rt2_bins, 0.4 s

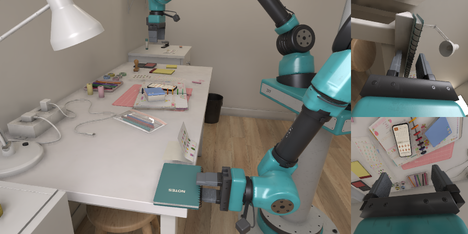R 650 -398 267, 0 0 -100, 54 84 0, 94. L 714 366 6, 92 -39 -1, 0 -2 100, 35. Camera 928 835 420, -27 -87 -41, -96 28 2

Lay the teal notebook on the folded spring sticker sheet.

0 128 128 128 128 128 128 0 128 128 128 128 128 128 233
